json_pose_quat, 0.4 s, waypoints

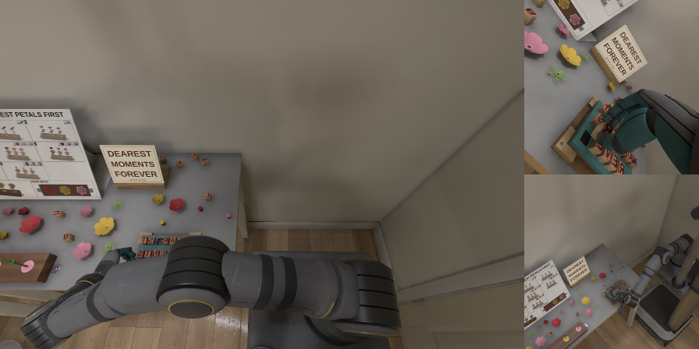R 146 511 76, 15 -15 -98, 99 2 15, 15, tips 13 25 104, 20 54 105, 6 53 105. Base. Head 1 57. Camera 8 161 738, 54 1 -84, 1 -100 0
{"arm": {"position": [0.146, 0.511, 0.076], "rotation": [0.106, 0.700, 0.706, 0.001], "gripper": 0.015, "thumb": [0.013, 0.025, 0.104], "index": [0.020, 0.054, 0.105], "middle": [0.006, 0.053, 0.105]}, "base": [0.000, 0.000, 0.000], "head": [0.014, 0.999]}

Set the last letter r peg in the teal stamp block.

{"arm": {"position": [0.148, 0.509, 0.070], "rotation": [0.110, 0.690, 0.715, 0.000], "gripper": 0.000, "thumb": [0.014, 0.038, 0.100], "index": [0.019, 0.047, 0.103], "middle": [0.005, 0.045, 0.102]}}
